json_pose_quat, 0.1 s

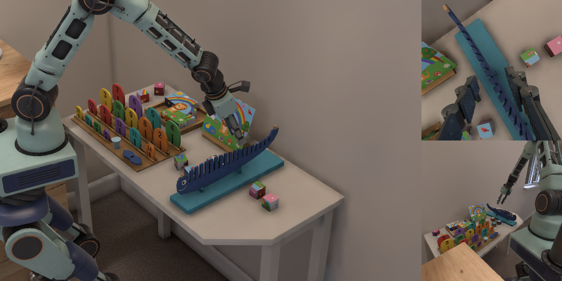R 569 -166 188, 41 6 -91, -7 -99 -10, 44. Base. Camera -292 -1671 1312, 38 74 -55, 89 -45 1
{"arm": {"position": [0.569, -0.166, 0.188], "rotation": [0.040, -0.976, 0.042, -0.208], "gripper": 0.044}, "base": [0.000, 0.000, 0.000]}

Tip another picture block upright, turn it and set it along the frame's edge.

{"arm": {"position": [0.573, -0.221, 0.180], "rotation": [0.029, -0.962, -0.008, -0.271]}}
